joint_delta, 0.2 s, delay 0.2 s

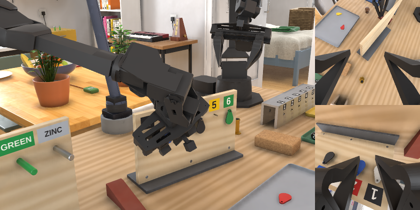R joints 36 34 74 37 90 -150, 357 -106 100, -55 35 -76, -11 -93 -35, 30. L joints 45 -16 118 21 41 154, 303 157 216, 26 -60 -76, -88 -47 7, 66. Camera 847 -529 402, -74 60 -32, 64 77 -3

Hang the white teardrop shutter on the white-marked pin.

R492470546472510506500
